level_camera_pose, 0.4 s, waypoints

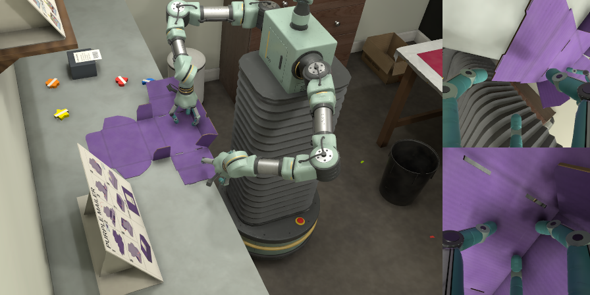R -64 1392 1511, 1 100 0, 93 -1 36, 64, tips 0 -40 146, 35 20 147, -35 20 147. L 68 1370 1235, -25 74 63, -94 -34 2, 94, tips 0 56 146, 47 -27 146, -48 -28 146. Base. Camera 2269, 4 72 70, 100 -6 0
R484848628501600500593499536064t500500500i500500500m500500500 L517843559475574563406466502094t500500500i500500500m500500500 B500500500

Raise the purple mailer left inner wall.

R484850628502600501593497537066t500496501i500501501m501499500 L511833568477578559405469504094
